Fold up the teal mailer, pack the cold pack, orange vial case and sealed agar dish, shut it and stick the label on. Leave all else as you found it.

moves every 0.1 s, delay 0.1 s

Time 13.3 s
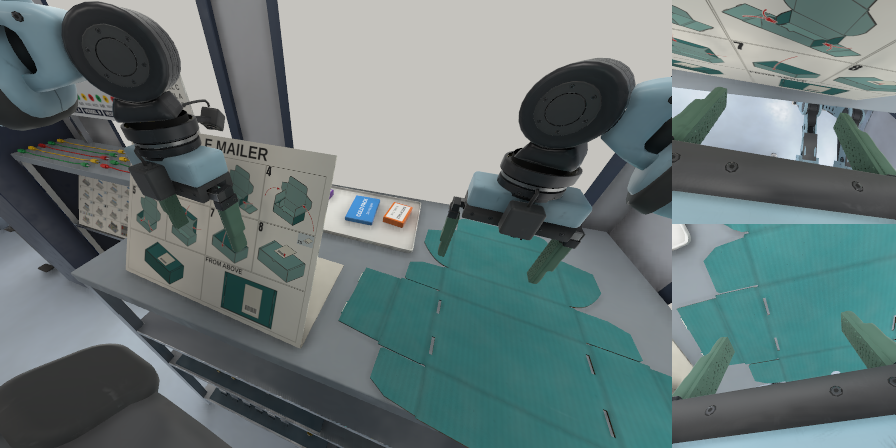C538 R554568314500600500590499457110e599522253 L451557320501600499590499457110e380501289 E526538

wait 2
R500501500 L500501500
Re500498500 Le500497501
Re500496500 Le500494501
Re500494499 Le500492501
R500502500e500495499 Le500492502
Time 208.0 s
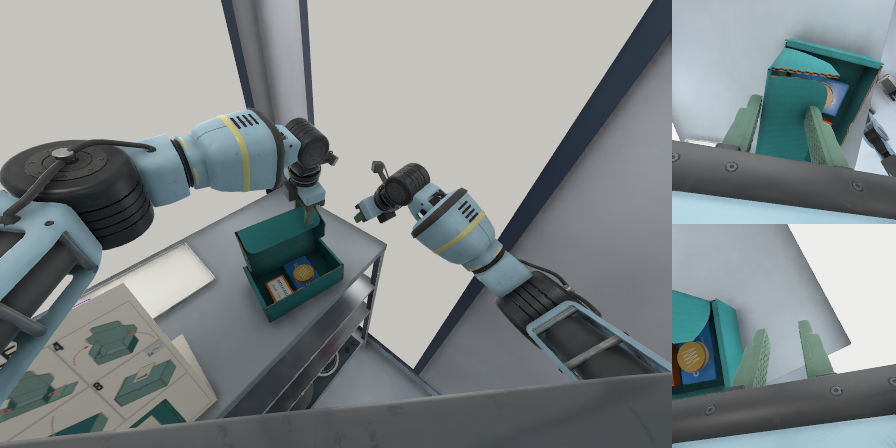C542 R516613384468582548583500556030e583592303 L477601371487597520554524419048e429539307 E495542

L510513485505500503500
L511516484505500503500
L510517485505500504500
L508516487505500503500
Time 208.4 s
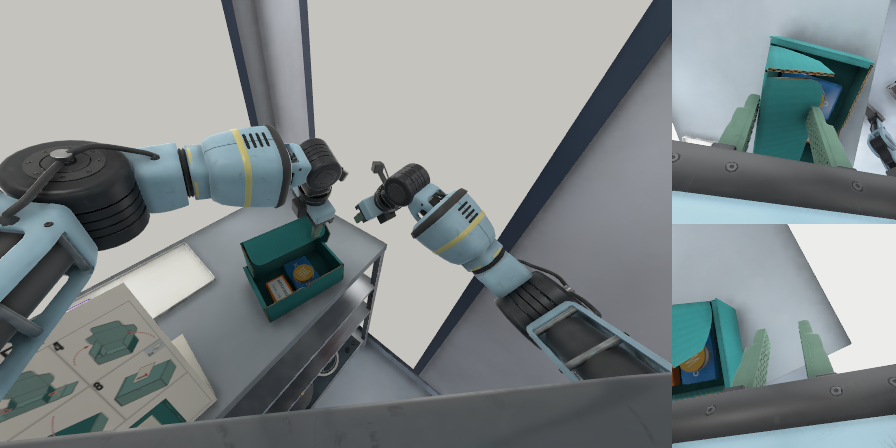C542 R516613384468582548583500556030e583592303 L481606365482595526553532422049e429539307 E495542

L506513491504500502500
L503509495
hold
hold
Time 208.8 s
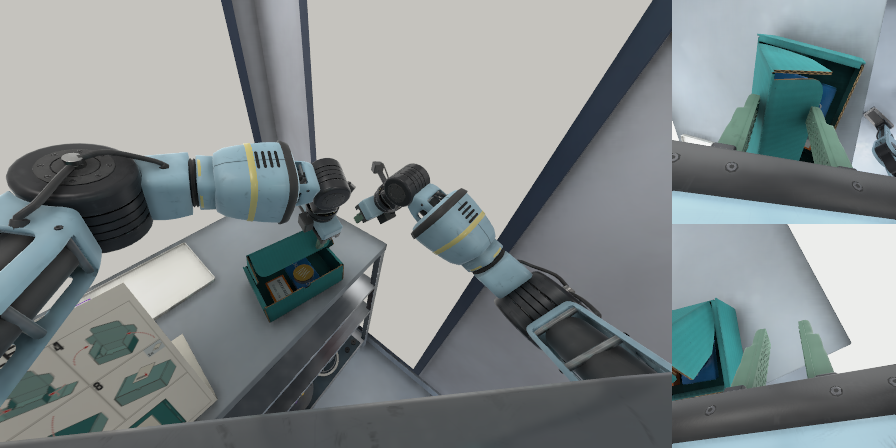C542 R516613384468582548583500556030e583592303 L483609362480593530553536423049e429540307 E495542

hold
L502509497502501502500
L505516493504501504500e508502501
L507524490506500505500e512505501
L507527490507500505500
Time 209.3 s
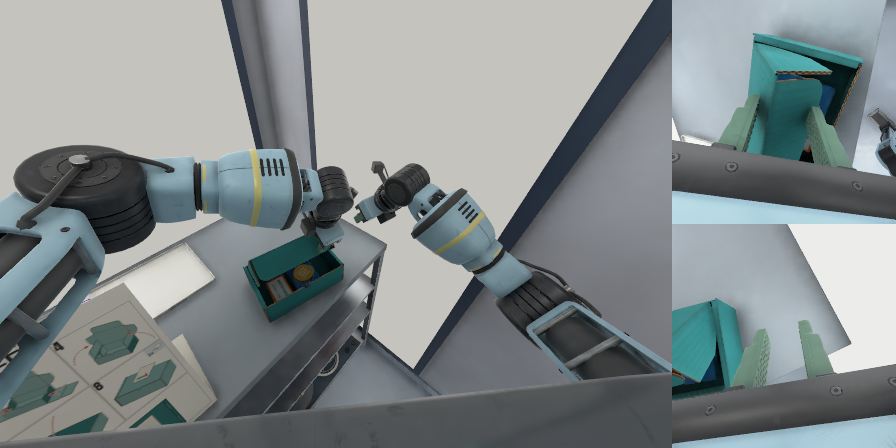C542 R516613384468582548583500556030e583593303 L484613360477591534551541425049e432541308 E495542

L506527491506500503500
L504524493502500501500
L502515496495500497500
L502506497488500493500
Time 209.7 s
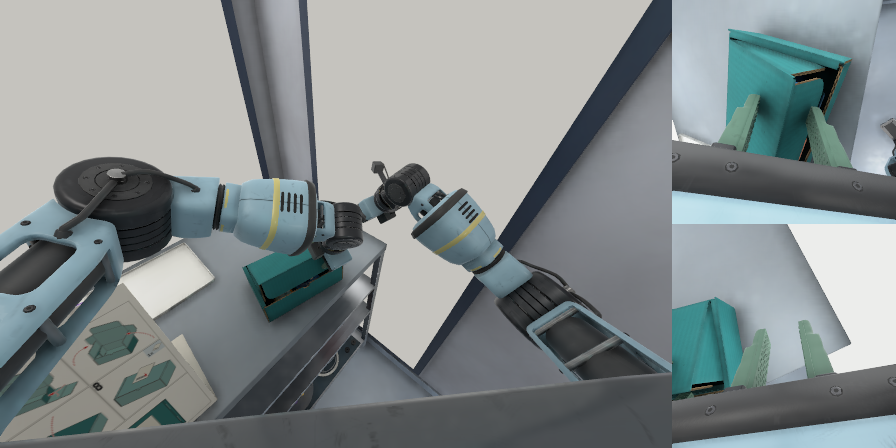C542 R516613384468582548583500556030e583592303 L487623356474588540549548427049e435546308 E495542

L502501497485500491500
L502501497485500490500
L502502497488500492500
L501502499
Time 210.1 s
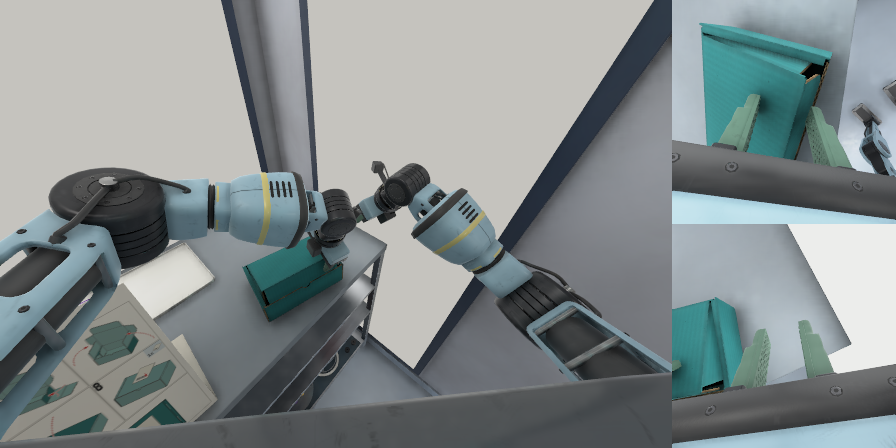C542 R516613384468582548583500556030e583592303 L488624355486597521554525420048e431549308 E495542

hold
hold
L500502499494500496500
L501503499489500493500
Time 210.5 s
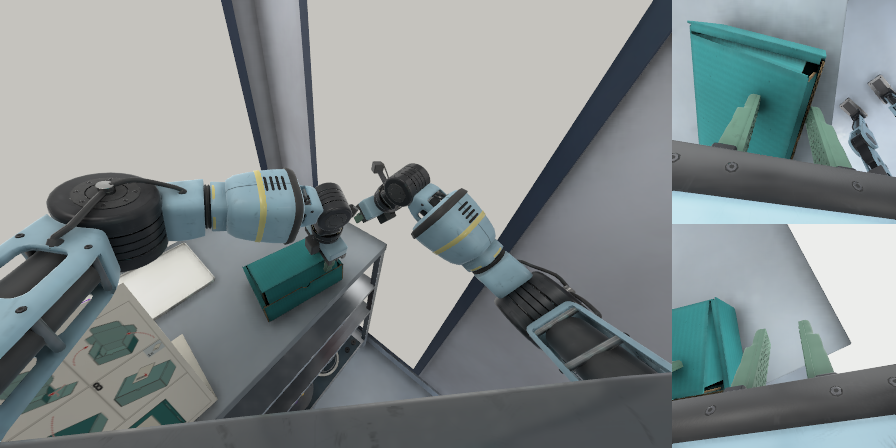C542 R516613384468582548583500556030e583592303 L488624354490598515555518419048e430550308 E495542

L501506498487500492500
L501508498489500493500
L501513498493500496500
L500517499
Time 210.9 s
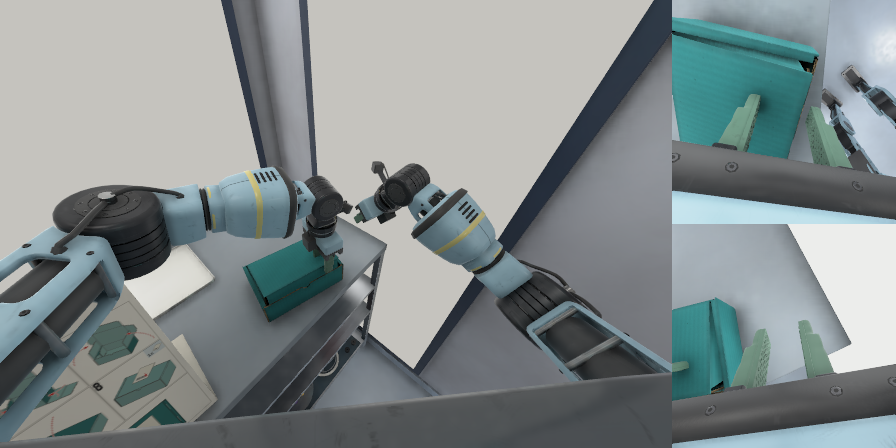C542 R516613384468582548583500556030e583592303 L489627354500600500556500417048e430555307 E495542

L500517499
L500515500
L500509500
hold
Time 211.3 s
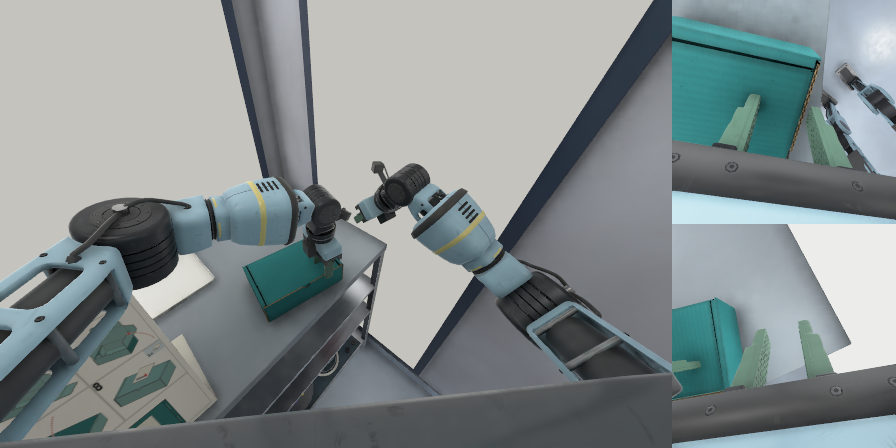C542 R516613384468582548583500556030e583592303 L489632354500600500556500417048e430558307 E495542

hold
hold
L500494500
L500483500500501500500
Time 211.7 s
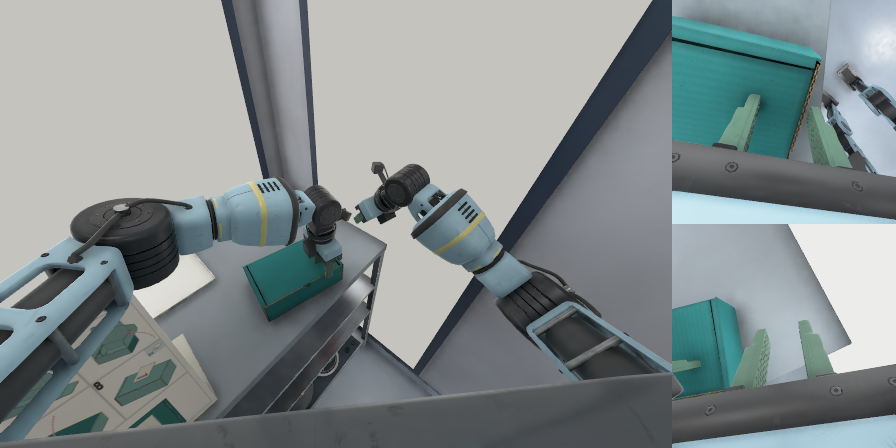C542 R516614384468582548583500556030e583593303 L489631354499600501556501417048e430558307 E495542

L499477502506504501500e492481501
L498480502511508502500e489479500
L497484503513510503500
L497484504514510504500
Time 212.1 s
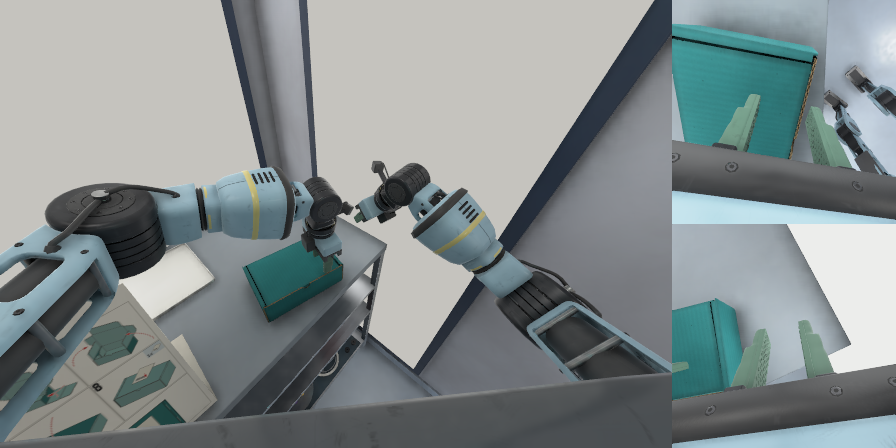C542 R516613384468582548583500556030e583592303 L488623354497599512549511413048e426550307 E495542

L498484504514510504500
L498484503514510504500
L498484503514510504500
L498483503514510504500
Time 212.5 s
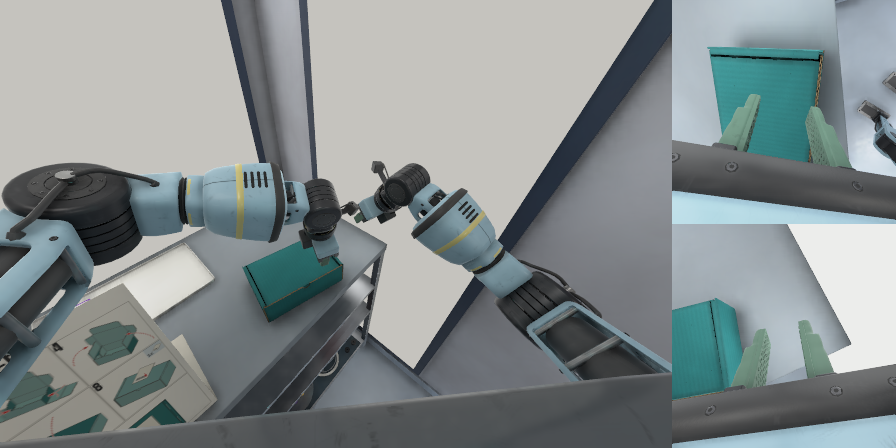C542 R516613384468582548583500556030e583592303 L487616356494594533534533412048e422543306 E495542

L498484503514510504500e494483497
L498484503514510504500
L499483503514510504500
L499484502514510504500
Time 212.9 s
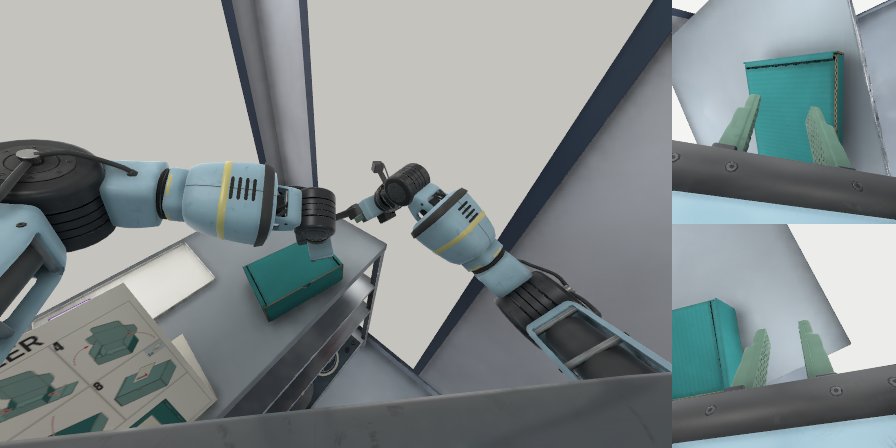C542 R516613384468582548583500556030e583592303 L486609357495584553518553417048e419537306 E495542

L499483502514510504500
L499482503513510503500
L499485502511508503500
L499490501509506503500
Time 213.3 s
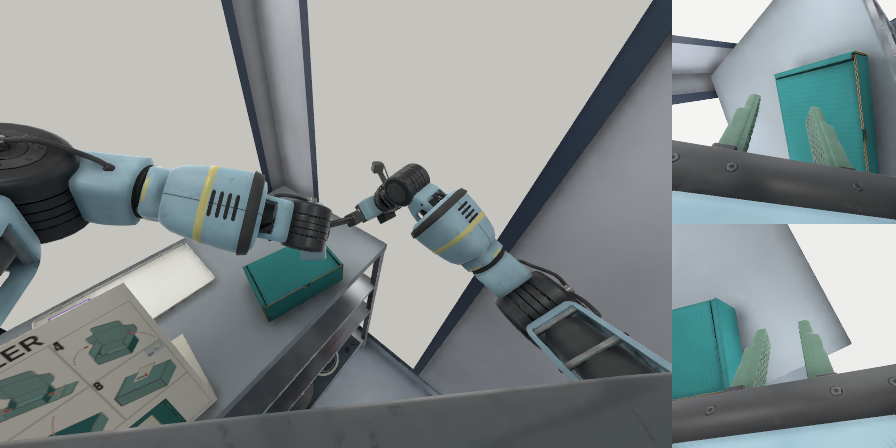C542 R516613384468582548583500556030e583592303 L485601359500570571502571430048e416533304 E495542

L500494501505503501500
L500498501502501500500
hold
hold
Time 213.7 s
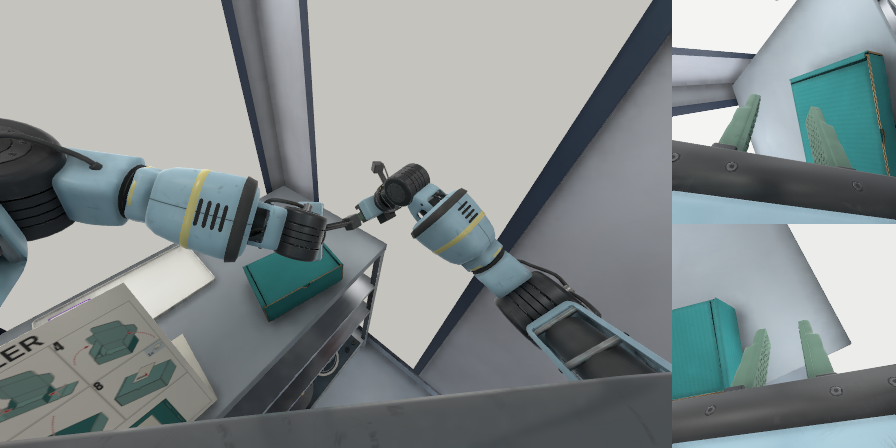C542 R516613384468582548583500556030e583592303 L485599359501567575499575433048e415532304 E495542

hold
R501500500 B500500501
R503500501 B499500502
R505500501500501500500 B498500504
R506500501500502500500 B498500506
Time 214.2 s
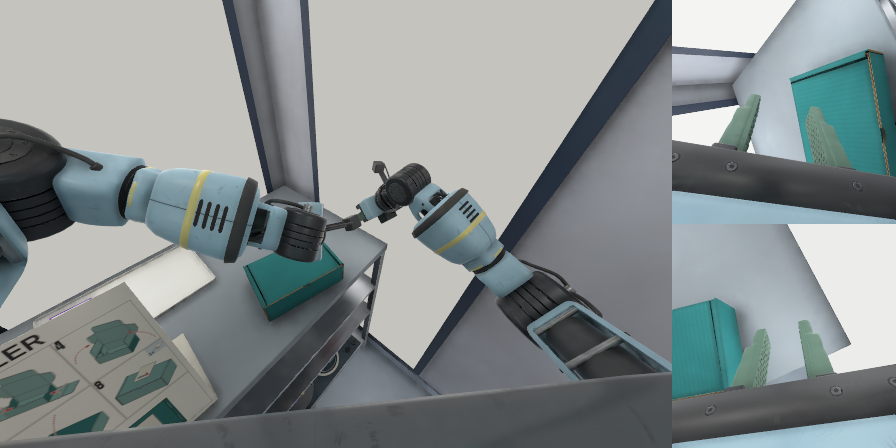C542 R518613384468582548583500555030e583592303 L485599359501567574499574433048e415532304 E495542

R507500501 B498500508
R509501502500502500500 B497500509
R511501502500502500500 B496500511
R513500502500502500500 B495499512
